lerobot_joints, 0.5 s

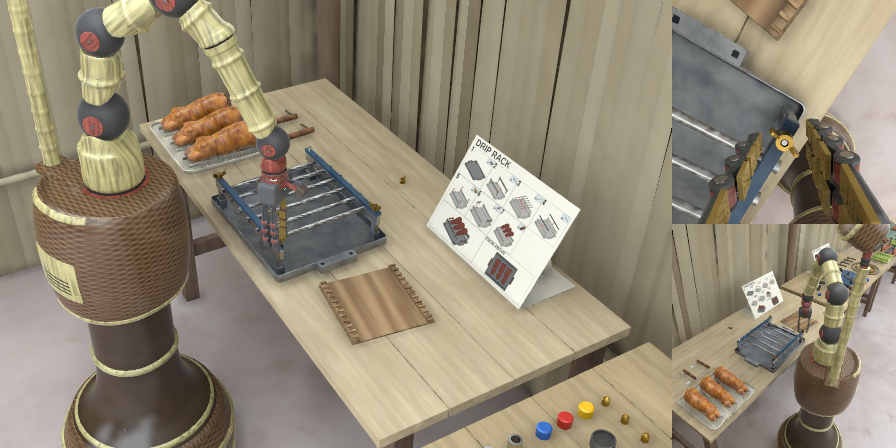R joints 63 7 42 105 0 25 -166, 234 -393 133, 0 0 -100, -97 -23 0, 46. Torso joints 282. Base. Camera -1038 -1673 1462, 62 53 -58, 65 -76 0
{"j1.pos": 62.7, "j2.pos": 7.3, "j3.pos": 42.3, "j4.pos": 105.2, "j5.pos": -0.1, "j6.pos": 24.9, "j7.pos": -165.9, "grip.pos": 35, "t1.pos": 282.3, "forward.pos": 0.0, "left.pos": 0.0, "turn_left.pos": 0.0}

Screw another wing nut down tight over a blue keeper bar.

{"j1.pos": 62.7, "j2.pos": 7.4, "j3.pos": 42.5, "j4.pos": 105.2, "j5.pos": 0.0, "j6.pos": 24.2, "j7.pos": -161.6, "grip.pos": 6, "t1.pos": 282.2, "forward.pos": 0.0, "left.pos": 0.0, "turn_left.pos": 0.0}
